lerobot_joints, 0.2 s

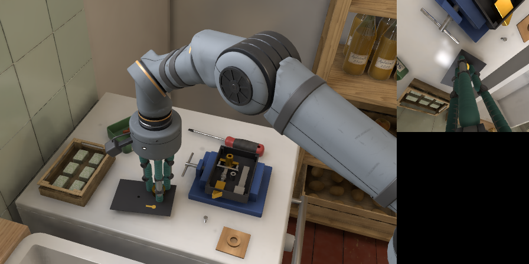R joints 37 -9 69 56 -18 64 50, 620 -320 32, -1 0 -100, -100 9 1, 28. Torso joints 840. Camera 395 221 714, 19 -73 -66, -96 -28 4
{"j1.pos": 36.7, "j2.pos": -9.2, "j3.pos": 69.5, "j4.pos": 56.3, "j5.pos": -17.6, "j6.pos": 63.9, "j7.pos": 50.3, "grip.pos": 22, "t1.pos": 839.8}

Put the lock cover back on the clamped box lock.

{"j1.pos": 36.6, "j2.pos": -9.2, "j3.pos": 68.8, "j4.pos": 56.3, "j5.pos": -17.7, "j6.pos": 64.7, "j7.pos": 50.0, "grip.pos": 13, "t1.pos": 839.8}
